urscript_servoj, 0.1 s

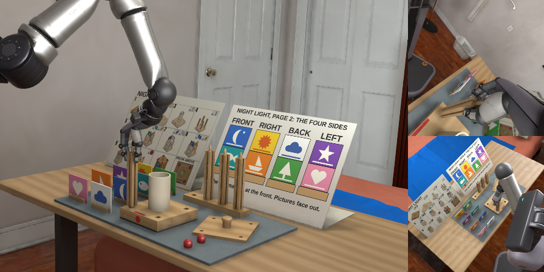R joints 146 26 -56 121 -127 60 8, 257 -355 173, 2 -1 -100, 41 91 0, 16, tips 13 22 105, 20 50 105, 5 51 106, -8 35 49. Torso joints 823. Base. Camera -1076 -964 526, 94 29 -20, 31 -95 4
servoj([2.5502, 0.4545, -0.9734, 2.1099, -2.2143, 1.0496, 0.1430])
rq_move(206)
set_thumb([0.013, 0.022, 0.105])
set_index([0.020, 0.050, 0.105])
set_middle([0.005, 0.051, 0.106])
set_ring([-0.008, 0.035, 0.049])
set_torso([0.823])
set_base([0.000, 0.000, 0.0000])

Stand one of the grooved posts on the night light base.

servoj([2.5378, 0.4718, -0.9622, 2.1051, -2.2070, 1.0350, 0.1327])
rq_move(251)
set_thumb([0.014, 0.031, 0.103])
set_index([0.020, 0.046, 0.104])
set_middle([0.006, 0.046, 0.104])
set_base([0.000, 0.000, 0.0001])
